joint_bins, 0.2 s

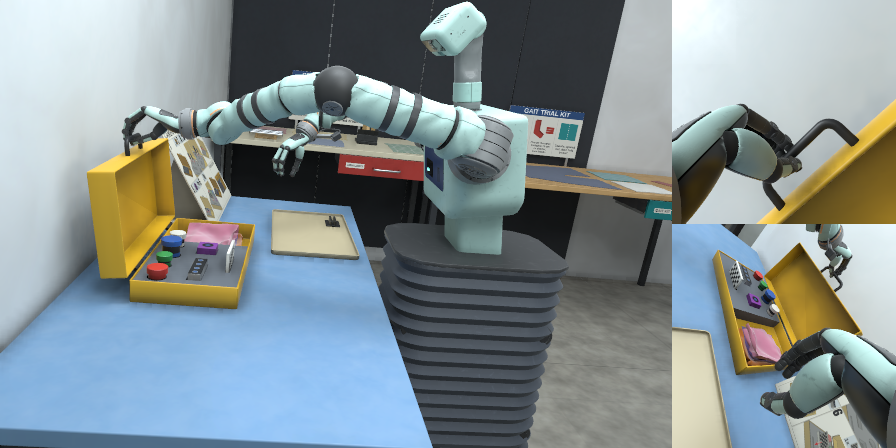R joints 67 94 -61 130 89 -41 32, 455 -225 182, 11 9 -99, 75 65 15, 28, tips 12 19 104, 18 60 105, 4 60 105. L joints 114 30 -119 60 34 -47 131, 792 72 284, 72 -1 -70, -70 1 -72, 2, tips 13 -32 104, 17 -46 105, 4 -46 106. Torso joints 225. Base. Camera 452 1312 488, -9 -96 -28, -99 6 11

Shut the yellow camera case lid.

127 127 128 127 127 128 128 90 128 128 128 128 128 128 128 128 128 132 134 128 144 129 118 133 0 128 128 128 128 128 128 128 128 128 129 128 128 128
